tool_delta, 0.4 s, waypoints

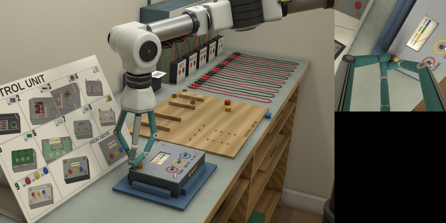R -50 550 1014, 0 100 0, 90 0 -43, 12, tips 0 -5 197, -17 2 189, -6 -13 193. Base. Camera 616, 2 37 93, 100 -5 0

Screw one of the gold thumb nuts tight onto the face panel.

R499504499500500500488t500493503i519500510m502516507 B500500500
